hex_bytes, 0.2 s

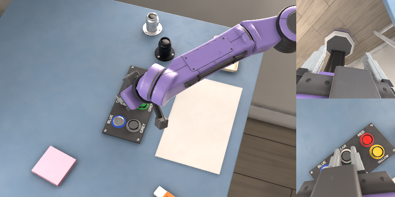R -65 1049 698, -38 82 43, 73 -1 68, 26. L 360 905 366, 0 100 0, -36 0 93, 94. Camera 1077, -1 84 55, 100 1 0

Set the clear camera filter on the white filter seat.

7FE8027F879B805891C418017FF8008008007FF000
